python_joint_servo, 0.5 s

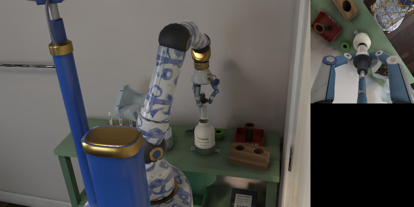R joints 44 19 38 101 -13 64 -109, 481 -98 245, 0 0 -100, -29 96 0, 39, tips 0 -27 146, 24 14 146, -24 14 146. Torso joints 536. Base. Camera -772 -336 900, 84 30 -45, 29 -95 -10
arm.servo_j([0.770, 0.336, 0.668, 1.761, -0.230, 1.125, -1.899])
arm.gripper.move(0.039)
arm.move_thumb(0.000, -0.027, 0.146)
arm.move_index(0.024, 0.014, 0.146)
arm.move_middle(-0.024, 0.014, 0.146)
torso.move(0.536)
base.move(0.000, 0.000, 0.000)

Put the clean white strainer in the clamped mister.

arm.servo_j([0.756, 0.374, 0.651, 1.805, -0.259, 1.050, -1.878])
arm.gripper.move(0.024)
arm.move_thumb(0.000, -0.017, 0.142)
arm.move_index(0.011, 0.007, 0.140)
arm.move_middle(-0.011, 0.005, 0.140)
